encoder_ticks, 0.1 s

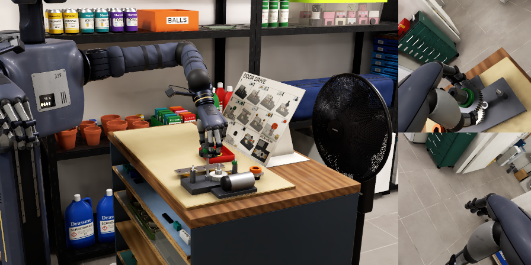R joints 3 113 14 121 96 -61 39, 454 -353 306, 0 0 -100, 100 0 0, 96, tips 15 -12 123, 21 106 124, 4 106 125, -13 107 122, -28 104 102. L joints 99 62 -105 112 76 -48 26, 539 224 131, 0 0 -100, -86 50 1, 47, tips 15 -17 124, 24 -78 125, 6 -78 125, -10 -42 56, -22 -41 51. Torso joints 668. Base. Camera 1283 -883 590, -55 78 -29, 82 58 0
2080,3337,2207,3427,3141,1349,2496,96,15,-12,123,21,106,124,4,106,125,-13,107,122,-28,104,102,3175,2753,854,3320,2914,1503,2340,47,15,-17,124,24,-78,125,6,-78,125,-10,-42,56,-22,-41,51,668,0,0,2048

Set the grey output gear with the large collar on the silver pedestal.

2082,3336,2206,3427,3140,1348,2496,96,15,-12,123,21,106,124,4,106,125,-13,107,122,-28,104,102,3175,2756,854,3323,2912,1503,2342,32,16,-38,120,23,-67,123,6,-67,122,-11,-43,56,-21,-41,52,668,0,0,2048
